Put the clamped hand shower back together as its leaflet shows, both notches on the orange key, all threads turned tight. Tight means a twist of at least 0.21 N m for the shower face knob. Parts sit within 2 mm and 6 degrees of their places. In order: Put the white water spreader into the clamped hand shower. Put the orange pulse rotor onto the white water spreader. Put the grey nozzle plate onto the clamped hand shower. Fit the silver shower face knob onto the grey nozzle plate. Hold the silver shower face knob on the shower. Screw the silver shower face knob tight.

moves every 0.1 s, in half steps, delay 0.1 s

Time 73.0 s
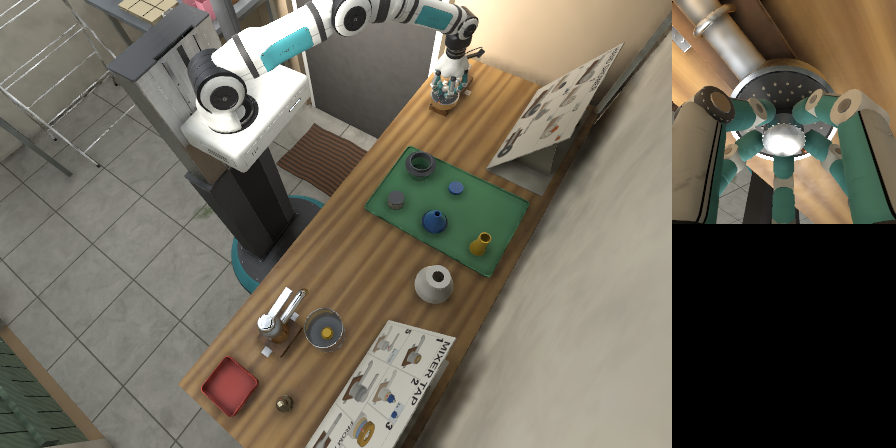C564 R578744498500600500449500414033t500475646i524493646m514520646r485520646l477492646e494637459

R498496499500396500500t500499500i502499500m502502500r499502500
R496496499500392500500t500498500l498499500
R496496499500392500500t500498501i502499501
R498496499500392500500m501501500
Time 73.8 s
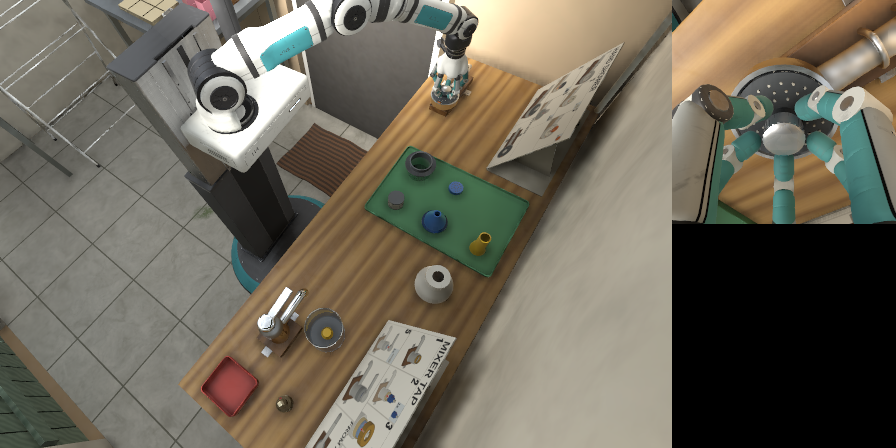C564 R578744498500600500586499449039t500472647i526492647m516522646r484522646l474491647e494636459

R498498499500392500500
R498498499500392500500
R498496499500392500500
R496496499500392500500
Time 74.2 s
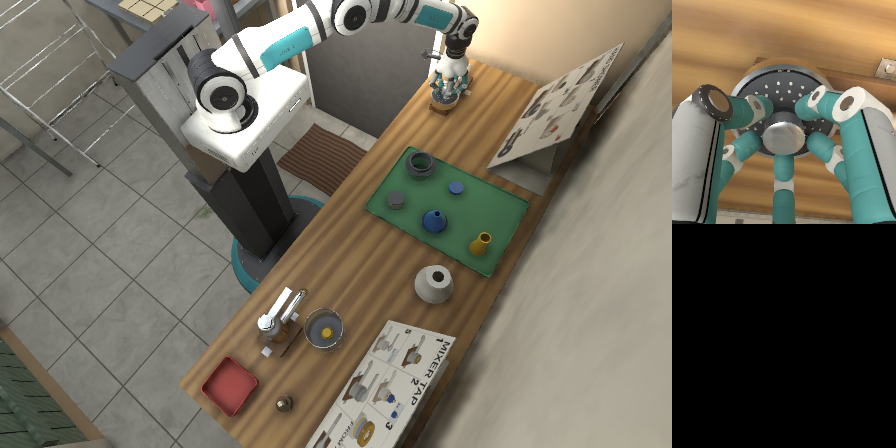C564 R579744498500600500596500527039t500472647i526492647m516523646r484522646l474491647e494636459

R496498499498392500500
R496498499498392500500
R496498501500392500500
R498496499500392500500
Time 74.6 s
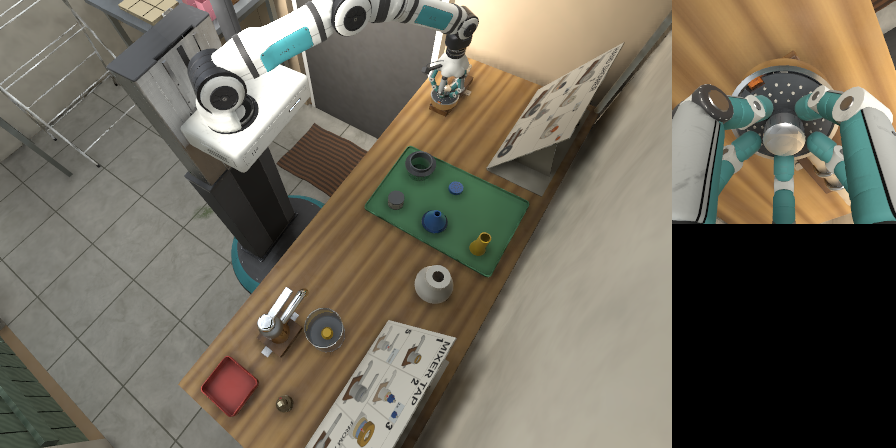C564 R578744498500600500547500588039t500472647i526492647m516523646r484522646l474491647e494637459

R498496499500394500500
R496496499500394500500
R496498499500392500500
R498498499500392500500
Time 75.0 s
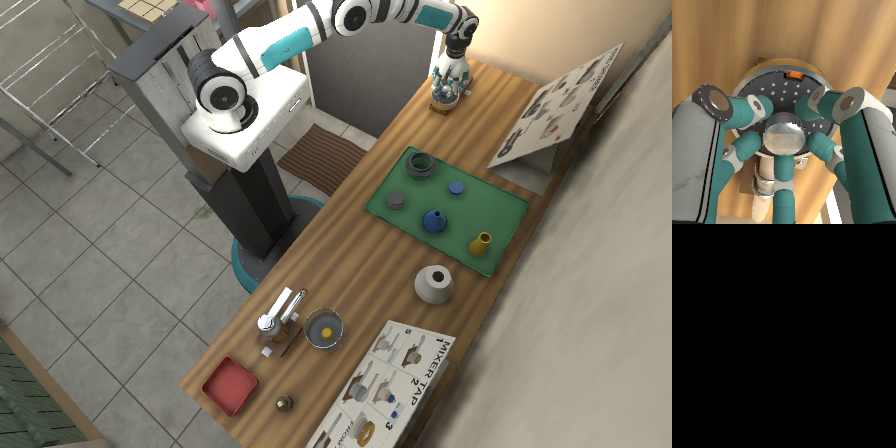C564 R578744498500600500470500595039t500472647i526492647m516523646r484522646l474491647e494637459

R498498499500392500500
R496496499500392500500
R496496499500392500500
R496496499500392500500
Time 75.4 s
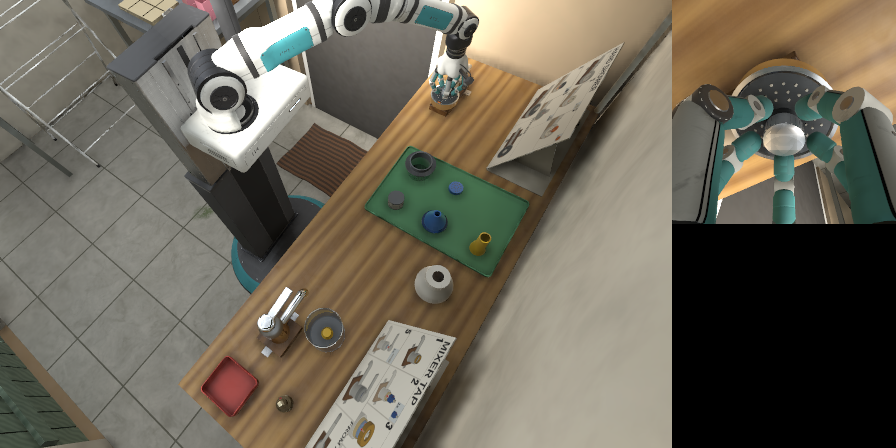C564 R578744498500600500410500544039t500472647i526492647m516523646r484522646l474491647e494637459

R498498499500394500500
R498498499500424500500
R496498499502466500500
hold
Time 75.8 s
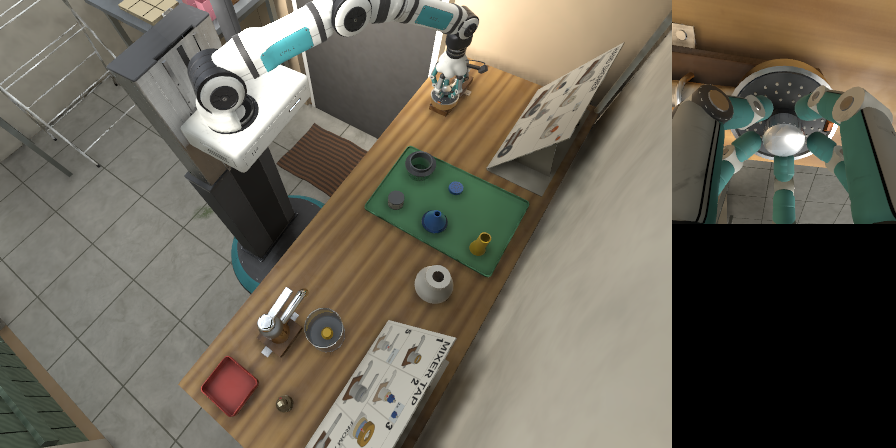C564 R578744498500600499402500482039t500472647i526492647m516523646r484522646l474491647e494637459

hold
R498496499500506500500t500501500l502501500
R498496499500514500500t500505500i496501500m498497500r502497500l505502500
R498498499500524498500t500505500i495501500m498496500l506502499
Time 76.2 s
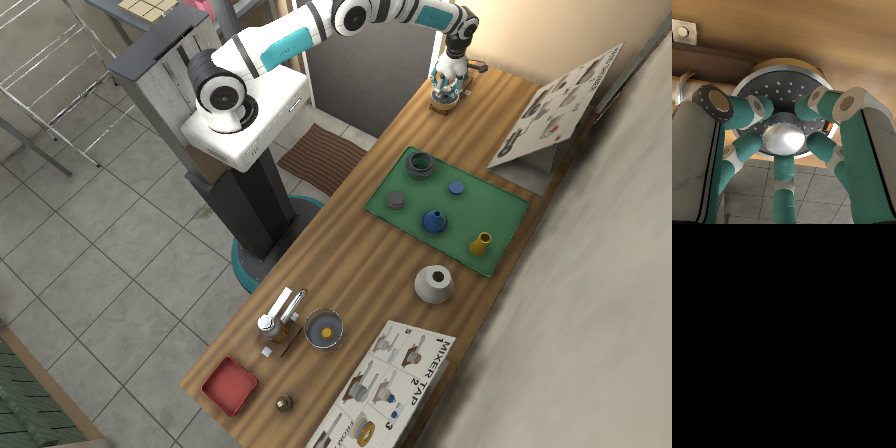C564 R578744498500600500401500484039t500473647i526492647m516523646r484522646l474492647e494636459

R496498499500536498500t500506500i495501500m498496500r502497500l506502499
R496496501500556500500i495502500m497496500r503497500
R496498499500576500500t500501500i499501500m498498500r501498500l501500500
R496498499500590500500t500504498i495502498m497497498r502497499l505501498
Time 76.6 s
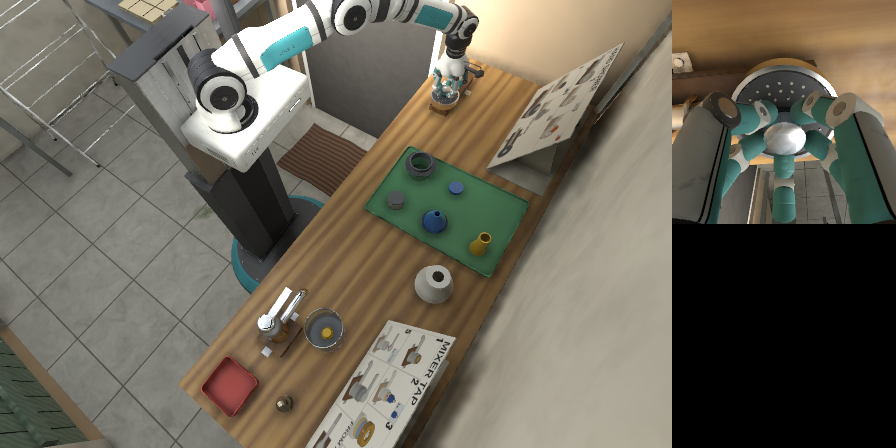C564 R579744498500600500402500517030t500478647i521493647m514519647r487519646l479494647e494636459

R496498499500600500500t500507496i491504495m494493495r505493496l510502495
R498498499500604500500t500509495i488504493m493491494r506491494l513503493
R498498499500604500500t500509495i488505493m493491494r507491494l514503493
R496496499500604500500l514502493
